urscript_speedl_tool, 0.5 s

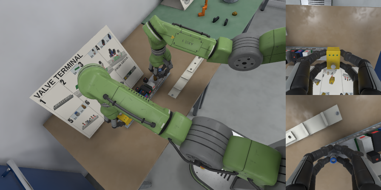R -25 642 471, 0 100 0, -87 0 -50, 0, tips 18 -8 146, 18 9 145, -18 15 146, -18 -16 146. L -182 566 227, 0 100 0, -61 0 -79, 28, tips 19 21 146, 18 -22 145, -18 -22 146, -18 22 146. Base. Camera 699, -16 86 48, 98 18 0

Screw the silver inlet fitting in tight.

speedl(in_tool([-0.020, -0.031, 0.000, 0.01, 0.00, -2.13]), a=5) # right
rq_move(216) # right
set_thumb([0.000, -0.009, 0.000]) # right
set_index([0.000, 0.008, 0.002]) # right
set_middle([0.000, 0.004, 0.002]) # right
set_ring([0.000, -0.005, 0.000]) # right
speedl(in_tool([0.000, 0.000, 0.000, 0.00, 0.00, 0.00]), a=5) # left
rq_move(230) # left
set_thumb([0.000, 0.000, 0.000]) # left
set_index([0.000, 0.000, 0.000]) # left
set_middle([0.000, 0.000, 0.000]) # left
set_ring([0.000, 0.000, 0.000]) # left
set_base([0.000, 0.000, 0.000])
